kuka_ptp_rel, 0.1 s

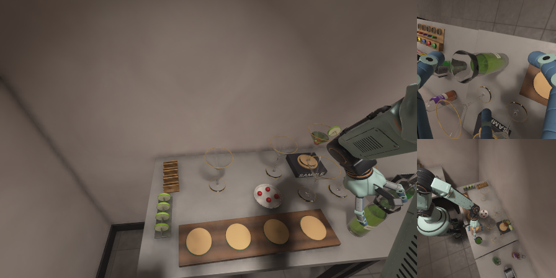R joints 25 17 120 -52 46 -55, 322 -315 225, -17 -57 -80, 28 75 -60, 125, tips 0 -71 147, 61 35 146, -61 35 147. Torso joints 311. Base. Camera 53 204 751, 75 -6 -66, -8 -100 0

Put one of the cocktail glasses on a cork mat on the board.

PTP_REL {A1 2.49, A2 1.33, A3 -5.58, A4 7.35, A5 1.30, A6 -8.15}
